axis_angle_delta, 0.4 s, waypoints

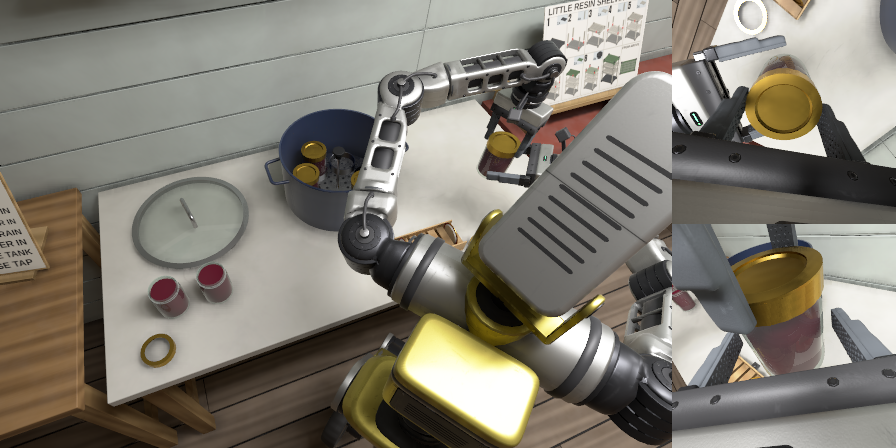R 521 119 230, -17 95 -25, 98 18 0, 96. L 520 119 291, -1 1 -100, 24 97 1, 73. Base. Camera -290 72 931, 49 31 -81, 55 -83 2

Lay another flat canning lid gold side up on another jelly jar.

right position: 0.8 -5.1 1.3; rotation: -0.80 -0.25 0.55 0.9
left position: -0.1 0.8 0.2; rotation: -0.08 -0.07 0.99 4.7; gripper: 6.4
base: 0.0 0.0 0.0
